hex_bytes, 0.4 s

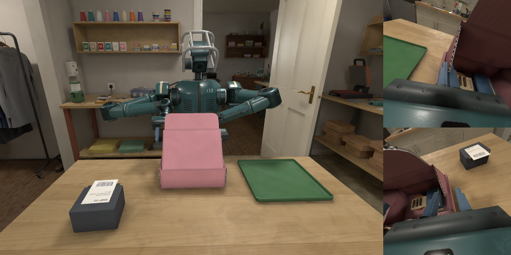R -122 323 762, 2 48 -88, -100 4 0, 39. L 109 357 734, 7 28 -96, -100 -4 -8, 2. Base. Camera 1303, 0 33 94, 100 0 0

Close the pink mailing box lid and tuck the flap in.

92B8B27308F370850C91F800800800800800800FFF800800800
